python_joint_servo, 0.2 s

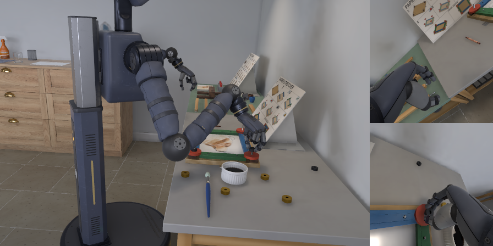R joints 3 37 4 124 5 -109 63, 429 -427 73, 0 0 -100, 50 -87 0, 15, tips 14 30 125, 24 57 126, 6 62 125, -10 43 56, -22 42 51. L joints 37 66 -31 111 76 -68 -2, 510 301 151, 0 0 -100, -82 58 0, 34, tips 15 -22 124, 24 -71 125, 7 -71 125, -10 -40 66, -22 -39 60. Torso joints 620. Base. Camera -295 -1254 501, 44 85 -31, 89 -45 4
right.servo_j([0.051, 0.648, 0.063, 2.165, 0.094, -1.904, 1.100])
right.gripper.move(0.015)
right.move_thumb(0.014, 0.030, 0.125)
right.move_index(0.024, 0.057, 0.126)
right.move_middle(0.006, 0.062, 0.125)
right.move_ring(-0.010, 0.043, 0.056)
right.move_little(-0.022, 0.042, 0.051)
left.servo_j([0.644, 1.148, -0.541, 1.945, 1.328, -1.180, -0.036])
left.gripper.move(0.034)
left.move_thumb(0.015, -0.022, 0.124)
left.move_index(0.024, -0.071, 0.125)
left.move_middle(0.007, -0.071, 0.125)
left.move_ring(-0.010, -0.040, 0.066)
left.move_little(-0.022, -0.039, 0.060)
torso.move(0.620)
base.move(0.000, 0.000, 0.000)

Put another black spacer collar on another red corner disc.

right.servo_j([0.024, 0.652, 0.048, 2.149, 0.089, -1.863, 1.127])
right.gripper.move(0.001)
right.move_thumb(0.013, 0.030, 0.125)
right.move_index(0.023, 0.057, 0.126)
right.move_middle(0.006, 0.062, 0.126)
right.move_ring(-0.010, 0.044, 0.056)
right.move_little(-0.021, 0.042, 0.051)
left.move_ring(-0.010, -0.040, 0.065)
